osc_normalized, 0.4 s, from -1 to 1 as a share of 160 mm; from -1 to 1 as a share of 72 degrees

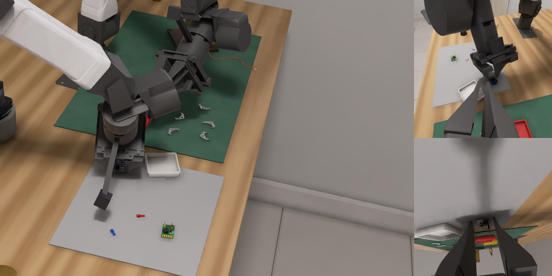R 274 -7 14, -22 55 -81, -93 -36 0, 33. L 302 83 135, -4 -86 -51, -96 18 -22, 11. Camera 657 -902 813, -20 78 -59, 94 33 12

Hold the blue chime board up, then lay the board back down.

[0.002, 0.002, 0.001, 0.001, -0.001, -0.001, 0.28, 0.000, 0.000, 0.000, 0.000, 0.000, 0.000, 0.71]
